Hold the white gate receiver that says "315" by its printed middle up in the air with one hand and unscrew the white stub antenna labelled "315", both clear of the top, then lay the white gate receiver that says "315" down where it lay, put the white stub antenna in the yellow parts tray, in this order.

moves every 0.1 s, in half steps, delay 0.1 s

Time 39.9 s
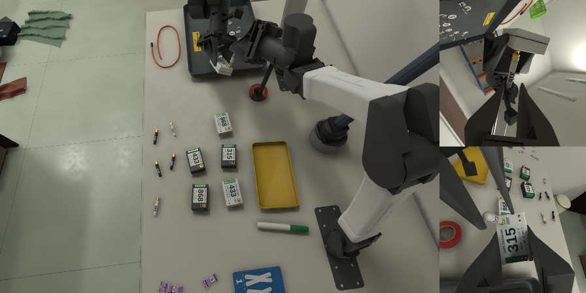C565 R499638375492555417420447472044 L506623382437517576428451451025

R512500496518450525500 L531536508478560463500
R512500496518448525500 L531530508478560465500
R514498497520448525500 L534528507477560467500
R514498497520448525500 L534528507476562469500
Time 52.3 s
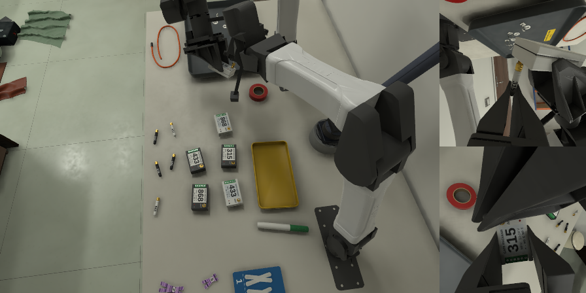C565 R501638373521575437465446424044 L510628384502548588405473516007

R498500504488530482500 L501502492511466511500
R496500505483540478500 L496500490514452514500
R494500504483546478500 L492500488514446514500
R490502504483548478500 L489500489515444517500
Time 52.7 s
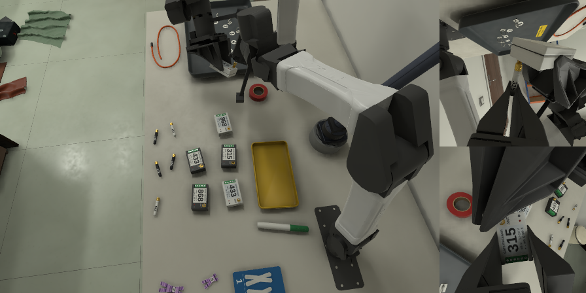C565 R502638374519570431450446432044 L511627384488541590406465503007

R487502505482550480500 L486502488515444517500
R485504505483550478500 L485500485515444517500
R485502505483552478500 L485500483514442519500
R485502505481552477500 L486496481514442519500
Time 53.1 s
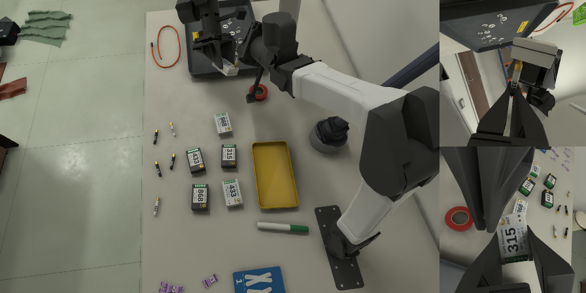C565 R502639376511562422430449449044 L511627384463531588412458478007

R483500504481554477500 L486494481513442521500
R481500503481554477500 L482492480515442521500
R479502504483554478500 L482492482514442523500
R479502504484554476500 L482488482516440524500
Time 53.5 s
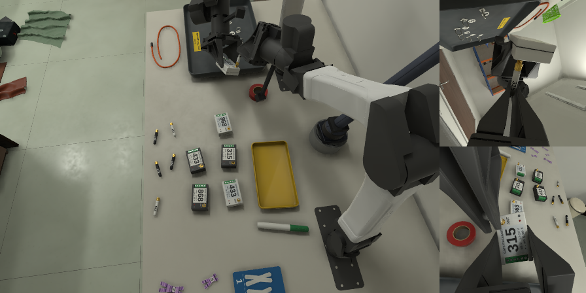C565 R504639376500555417415456471044 L511626384441520578424453455007

R479502504482556475500 L483484484516440524500
R481502505480556475500 L485480485517440526500
R481498505478556476500 L485474485520440525500
R481496505478554476500 L485472485522440526500
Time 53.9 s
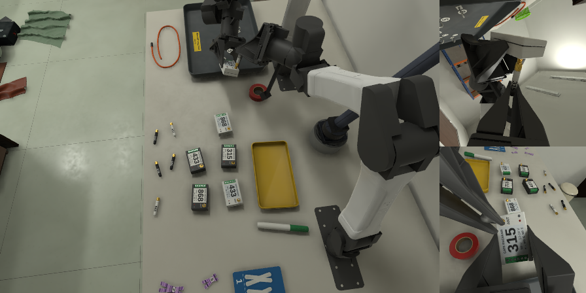C565 R504641377486551415406466495044 L510626383422509562443449436007

R483494504480546481500 L483472482521446524500
R483492504484534487500
hold
hold
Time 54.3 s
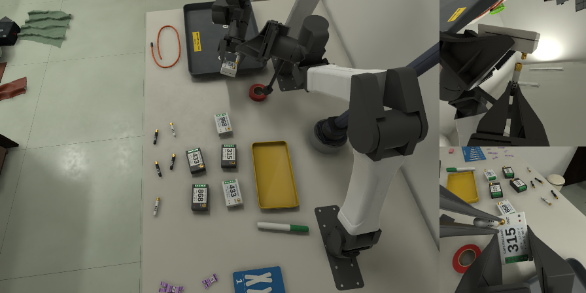C565 R503642377473547416404476517044 L509625383410497544463449422007

R489492500494506500500
R494492500
L507488492
L523478490
